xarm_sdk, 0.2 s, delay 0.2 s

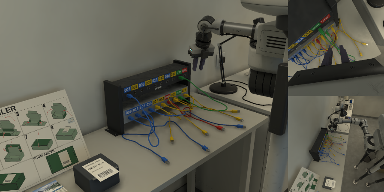R 738 -269 1013, 27 -10 -96, -36 -93 -1, 24. Camera -183 848 1457, 71 -60 -38, -65 -76 -3
arm.set_servo_cartesian([737.7, -269.1, 1012.9, -179.7, -16.5, -21.3])
arm.set_gripper_position(185)

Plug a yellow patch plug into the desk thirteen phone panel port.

arm.set_servo_cartesian([697.5, -298.6, 1018.7, -179.7, -15.7, -50.1])
